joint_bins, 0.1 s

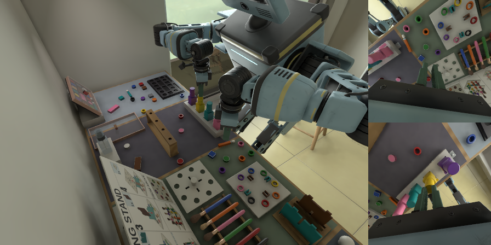R joints 122 25 -85 130 94 -94 130, 339 -63 136, 0 0 -100, -42 -91 0, 12. L joints 147 57 -107 127 -76 86 28, 410 243 172, 0 0 -100, 64 77 0, 12. Torso joints 346. Base. Camera 728 602 666, -30 -67 -68, -90 43 -3

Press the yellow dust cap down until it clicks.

126 128 126 128 125 129 128 28 128 128 128 127 128 128 128 28 128 128 128 128
